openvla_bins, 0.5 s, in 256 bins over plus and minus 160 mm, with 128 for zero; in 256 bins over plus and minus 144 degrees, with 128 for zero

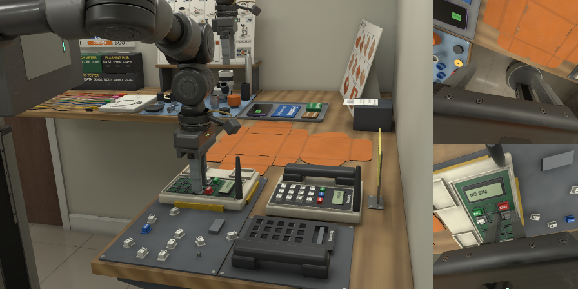R -36 80 1014, 4 95 31, -30 31 -90, 20. L 36 -258 1448, 5 95 31, -15 32 -94, 110. Base. Camera 1240, -5 -95 -31

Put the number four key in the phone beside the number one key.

85 131 89 128 125 127 56 128 128 128 128 128 128 255 128 128 128
